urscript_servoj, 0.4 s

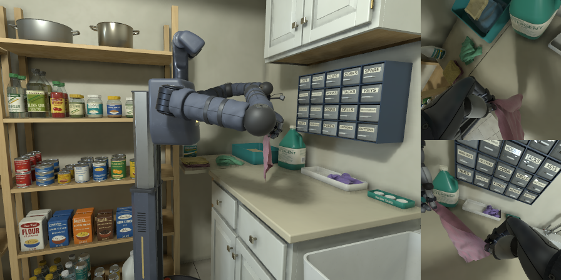R joints 78 29 -70 124 52 -83 82, 460 27 1168, -2 31 -95, 97 22 5, 0, tips 15 40 125, 21 51 126, 4 48 126, -13 47 122, -27 49 109. L joints 118 55 -110 111 112 -94 158, 448 226 1169, 3 -57 -82, 30 -78 55, 0, tips 14 -43 125, 22 -51 126, 4 -49 125, -13 -47 122, -27 -49 109. Torso joints 807. Base. Camera 288 -1078 1286, -9 99 -13, 100 10 1
servoj([1.3599, 0.5018, -1.2251, 2.1676, 0.9142, -1.4567, 1.4390]) # right
rq_move(255) # right
set_thumb([0.015, 0.040, 0.125]) # right
set_index([0.021, 0.051, 0.126]) # right
set_middle([0.004, 0.048, 0.126]) # right
set_ring([-0.013, 0.047, 0.122]) # right
set_little([-0.027, 0.049, 0.109]) # right
servoj([2.0590, 0.9637, -1.9241, 1.9314, 1.9596, -1.6334, 2.7528]) # left
rq_move(255) # left
set_thumb([0.014, -0.043, 0.125]) # left
set_index([0.022, -0.051, 0.126]) # left
set_middle([0.004, -0.049, 0.125]) # left
set_ring([-0.013, -0.047, 0.122]) # left
set_little([-0.027, -0.049, 0.109]) # left
set_torso([0.807])
set_base([0.000, 0.000, 0.0000])

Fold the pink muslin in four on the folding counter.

servoj([1.3755, 0.4831, -1.2311, 1.9866, 0.9449, -1.3556, 1.3045]) # right
set_thumb([0.016, 0.056, 0.119]) # right
set_index([0.020, 0.039, 0.122]) # right
set_middle([0.004, 0.043, 0.123]) # right
set_little([-0.028, 0.050, 0.109]) # right
servoj([2.0136, 0.8852, -1.9077, 1.7660, 1.8906, -1.6162, 2.5863]) # left
rq_move(254) # left
set_thumb([0.016, -0.059, 0.119]) # left
set_index([0.020, -0.041, 0.122]) # left
set_middle([0.004, -0.046, 0.123]) # left
set_torso([0.809])
set_base([0.000, 0.000, -0.0001])
